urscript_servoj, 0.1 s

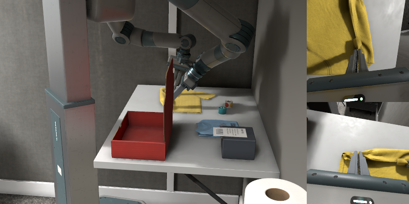R joints 54 21 -104 87 100 -54 -88, 358 20 29, -50 40 -77, 62 79 0, 4. L joints 34 22 -62 91 40 -106 -74, 481 166 32, -17 22 -96, -76 60 27, 4. Torso joints 901. Base. Camera -585 -1430 634, 48 81 -33, 86 -51 0
servoj([0.9494, 0.3749, -1.8177, 1.5245, 1.7402, -0.9387, -1.5310]) # right
rq_move(247) # right
servoj([0.5910, 0.3827, -1.0736, 1.5853, 0.6979, -1.8543, -1.2841]) # left
rq_move(247) # left
set_torso([0.901])
set_base([0.000, 0.000, 0.0000])

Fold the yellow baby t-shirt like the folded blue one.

servoj([0.9451, 0.3747, -1.8093, 1.5219, 1.7586, -0.9471, -1.5426]) # right
rq_move(242) # right
rq_move(242) # left
